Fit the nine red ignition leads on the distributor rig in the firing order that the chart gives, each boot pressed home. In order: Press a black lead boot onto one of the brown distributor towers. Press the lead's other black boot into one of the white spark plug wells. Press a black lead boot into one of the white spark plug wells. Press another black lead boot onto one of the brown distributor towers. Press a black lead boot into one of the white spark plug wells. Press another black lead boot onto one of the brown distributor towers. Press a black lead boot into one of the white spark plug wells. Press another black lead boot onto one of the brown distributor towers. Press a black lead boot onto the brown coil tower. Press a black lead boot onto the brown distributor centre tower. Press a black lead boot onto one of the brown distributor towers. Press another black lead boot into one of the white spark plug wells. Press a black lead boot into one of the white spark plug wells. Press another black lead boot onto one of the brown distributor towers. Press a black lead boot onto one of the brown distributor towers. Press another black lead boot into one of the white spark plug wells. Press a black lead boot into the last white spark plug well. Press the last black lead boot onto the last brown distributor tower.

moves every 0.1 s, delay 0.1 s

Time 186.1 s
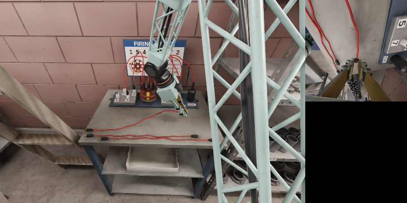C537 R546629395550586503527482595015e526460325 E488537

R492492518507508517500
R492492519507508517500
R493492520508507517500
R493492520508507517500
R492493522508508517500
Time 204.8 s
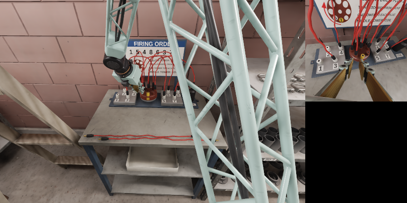C537 R478613432521582553594497466025e506461318 E488537

R517501474487488493500
R518502475487488492500
R518502476487487492500
R519503476487487492500
R520503476486488491500
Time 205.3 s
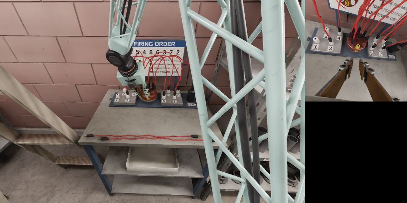C537 R486613418522588541598480491025e512456311 E488537

R519503477486488491500
R519504478487487491500
R519504478487487492500
R519505478487488492500
R519506479487488491500
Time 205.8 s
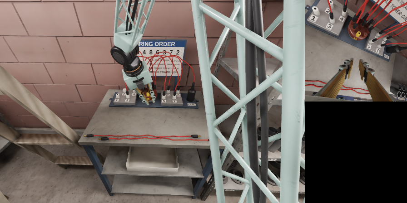C537 R496614406527592528592467520026e516455309 E488537

R519506479487488491500
R519506480487488491500
R519506480487487491500
R519507480487487491500
R519508481487488491500
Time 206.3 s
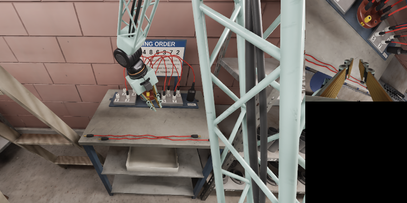C537 R506617395536592516579461548025e516455310 E488537

R519508482487488491500
R519508482488487491500
R519508483488487491500
R519509483488488491500
R519509483488488491500
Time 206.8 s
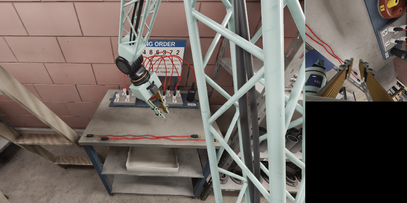C537 R516621386547588506558464573025e515457313 E488537

R519510483488488491500
R518510485488487492500
R518510485488487492500
R519510485488487491500
R518511486488488491500
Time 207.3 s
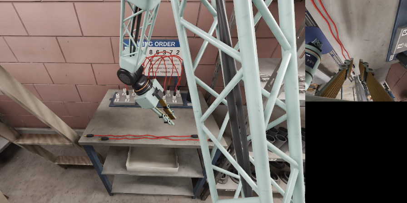C537 R526626378558582501534475590025e511460318 E488537

R518512486488488491500
R518511486489487491500
R518513488489487492500
R517512489489488492500
R516511490490490493500
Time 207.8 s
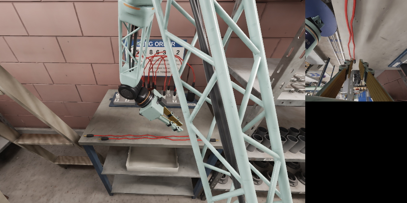C537 R535632371569573500511489599026e505465325 E488537

R511507493493493495500
R507504495496495497500
hold
hold
R500500500
